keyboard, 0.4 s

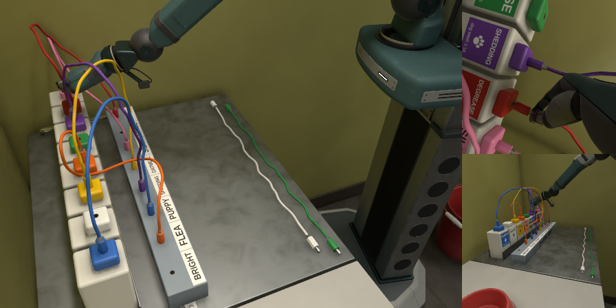R -397 505 868, -74 46 48, -55 0 -84, 0, tips 14 44 124, 16 55 126, 7 44 67. Base. Camera 726, 1 64 77, 100 -1 0

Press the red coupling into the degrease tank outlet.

> d2 f10 middle 0 0 -2
